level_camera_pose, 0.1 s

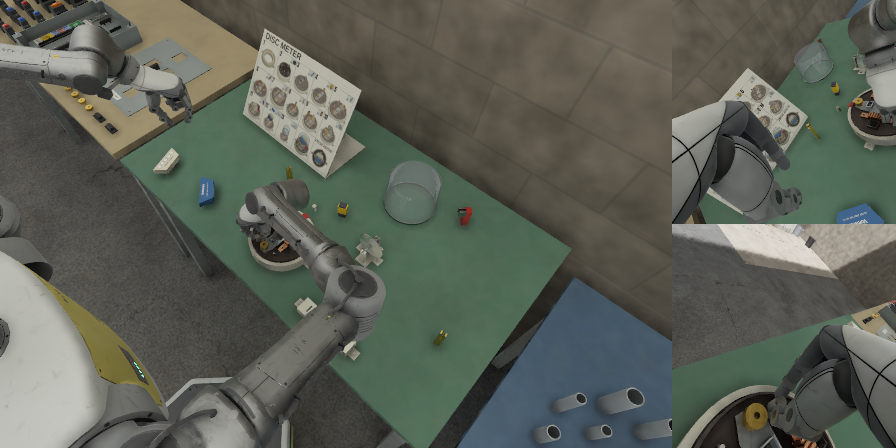R -213 981 584, 0 100 1, -97 0 24, 1, tips 16 37 134, 18 62 135, 7 48 70, -11 45 62. L -389 730 772, 0 100 0, -96 0 -29, 12, tips 15 -30 134, 16 -71 136, 7 -47 80, -11 -43 71. Base. Camera 1044, 0 84 54, 100 -1 0
R447745396500600501403500524001t500500500i500500500m500500500r500500500 L403682443500600500404500471012t500500500i500500500m500500500r500500500 B500500500

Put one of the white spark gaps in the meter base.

R447747396500600501403500524000t501506498i501493498m500499501 Lt499501500
